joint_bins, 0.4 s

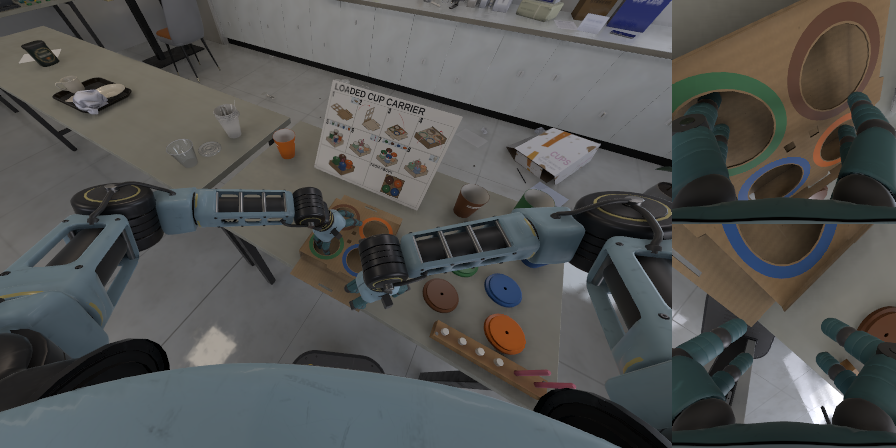R joints 78 29 -107 128 -117 86 -10, 302 -70 83, 10 -9 -99, 39 -91 12, 64, tips 19 -40 124, 19 40 124, -19 40 124, -19 -40 123. L joints 68 33 -97 100 -125 54 32, 477 33 43, 28 -28 -92, 65 -65 40, 112, tips 19 66 131, 19 -66 131, -19 -66 131, -19 66 131. Torso joints 737. Base. Head 6 56. Camera 124 7 631, 55 6 -83, 10 -100 0

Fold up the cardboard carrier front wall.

110 97 139 102 136 136 185 145 128 128 128 128 128 128 128 128 128 128 128 128 123 124 135 126 115 148 174 255 128 128 128 128 128 128 128 128 128 128 128 128 128 128 128 128 128 128
